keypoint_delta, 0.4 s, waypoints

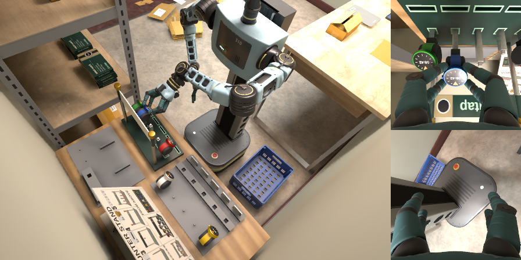R 169 1318 1068, 34 79 -51, -89 45 11, 112, tips 19 -66 131, 19 66 131, -19 66 131, -19 -66 131. L -119 886 648, -66 58 -48, 58 -1 -81, 25, tips 19 19 130, 19 -21 130, -19 -26 131, -19 25 131. Base. Camera 1880, 8 85 52, 100 -9 0

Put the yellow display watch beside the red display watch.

R500500500500500500500500500t500500500i500500500m500500500r500500500 L523483511509499487490500513t500509501i500493501m500498500r500504500 B500500500
